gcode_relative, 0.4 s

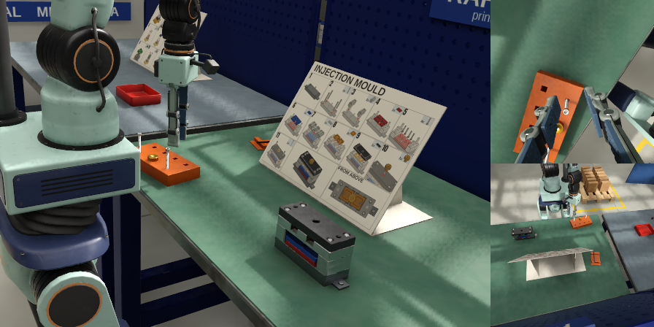R 282 122 127, 0 -1 -100, -71 -71 1, 38. Base. Camera -236 -913 548, 52 76 -39, 84 -54 8

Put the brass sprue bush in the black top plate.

G91 G1 X-16.7 Y80.4 Z-22.6 A-0.2 B0.3 C8.8 S37.5
